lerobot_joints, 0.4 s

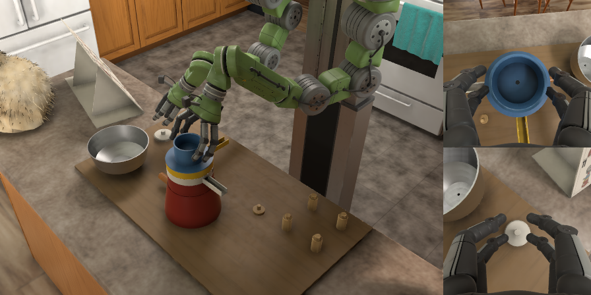R joints -2 -43 68 89 119 106 -80, 465 -302 105, 41 -45 -80, -74 -67 0, 30, tips 19 -23 147, 18 22 147, -18 23 147, -18 -23 147. L joints -20 0 72 58 132 121 -122, 617 33 246, 53 -7 -84, -13 -99 0, 94, tips 19 56 146, 18 -55 147, -18 -55 147, -18 56 147. Torso joints 801. Base. Camera 1249 840 1057, -53 -57 -63, -72 69 -1
{"right_j1.pos": -1.7, "right_j2.pos": -43.5, "right_j3.pos": 68.0, "right_j4.pos": 89.2, "right_j5.pos": 119.0, "right_j6.pos": 106.3, "right_j7.pos": -79.8, "right_grip.pos": 24, "right_thumb_x.pos": 18.7, "right_thumb_y.pos": -23.3, "right_thumb_z.pos": 146.9, "right_index_x.pos": 18.4, "right_index_y.pos": 22.3, "right_index_z.pos": 146.8, "right_middle_x.pos": -18.4, "right_middle_y.pos": 22.7, "right_middle_z.pos": 146.6, "right_ring_x.pos": -18.4, "right_ring_y.pos": -22.8, "right_ring_z.pos": 146.8, "left_j1.pos": -20.0, "left_j2.pos": -0.2, "left_j3.pos": 72.0, "left_j4.pos": 58.1, "left_j5.pos": 131.5, "left_j6.pos": 121.3, "left_j7.pos": -122.3, "left_grip.pos": 75, "left_thumb_x.pos": 18.6, "left_thumb_y.pos": 55.5, "left_thumb_z.pos": 146.4, "left_index_x.pos": 18.4, "left_index_y.pos": -54.7, "left_index_z.pos": 146.7, "left_middle_x.pos": -18.4, "left_middle_y.pos": -54.6, "left_middle_z.pos": 146.6, "left_ring_x.pos": -18.4, "left_ring_y.pos": 55.5, "left_ring_z.pos": 146.5, "t1.pos": 800.6, "forward.pos": 0.0, "left.pos": 0.0, "turn_left.pos": 0.0}

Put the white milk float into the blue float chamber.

{"right_j1.pos": -1.3, "right_j2.pos": -42.7, "right_j3.pos": 66.7, "right_j4.pos": 88.7, "right_j5.pos": 119.8, "right_j6.pos": 104.8, "right_j7.pos": -78.9, "right_grip.pos": 23, "right_thumb_x.pos": 18.7, "right_thumb_y.pos": -24.1, "right_thumb_z.pos": 146.8, "right_index_x.pos": 18.4, "right_index_y.pos": 22.6, "right_index_z.pos": 146.9, "right_middle_x.pos": -18.4, "right_middle_y.pos": 22.6, "right_middle_z.pos": 146.8, "right_ring_x.pos": -18.4, "right_ring_y.pos": -22.5, "right_ring_z.pos": 146.9, "left_j1.pos": -20.1, "left_j2.pos": 0.2, "left_j3.pos": 72.8, "left_j4.pos": 57.6, "left_j5.pos": 130.9, "left_j6.pos": 122.3, "left_j7.pos": -123.0, "left_grip.pos": 76, "left_thumb_x.pos": 18.6, "left_thumb_y.pos": 56.1, "left_thumb_z.pos": 146.3, "left_index_x.pos": 18.4, "left_index_y.pos": -55.8, "left_index_z.pos": 146.5, "left_middle_x.pos": -18.4, "left_middle_y.pos": -55.4, "left_middle_z.pos": 146.4, "left_ring_x.pos": -18.4, "left_ring_y.pos": 56.2, "left_ring_z.pos": 146.4, "t1.pos": 800.6, "forward.pos": 0.0, "left.pos": 0.1, "turn_left.pos": 0.0}
